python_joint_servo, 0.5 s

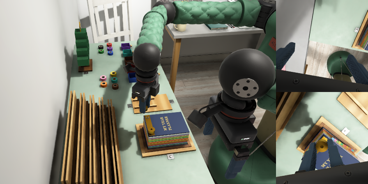R joints 93 10 -87 79 -88 94 -68, 829 156 121, 0 -1 -100, -68 -73 0, 24. L joints 112 65 -96 99 -79 102 -150, 745 479 256, -1 0 -100, -8 -100 0, 110. Torso joints 525. Camera 1006 752 684, -19 -76 -62, -97 24 1
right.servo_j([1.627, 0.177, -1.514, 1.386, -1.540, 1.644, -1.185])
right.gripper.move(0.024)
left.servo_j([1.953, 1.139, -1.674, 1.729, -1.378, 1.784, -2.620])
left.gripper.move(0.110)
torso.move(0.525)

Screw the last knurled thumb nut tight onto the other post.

right.servo_j([1.615, 0.177, -1.519, 1.386, -1.549, 1.628, -1.194])
right.gripper.move(0.016)
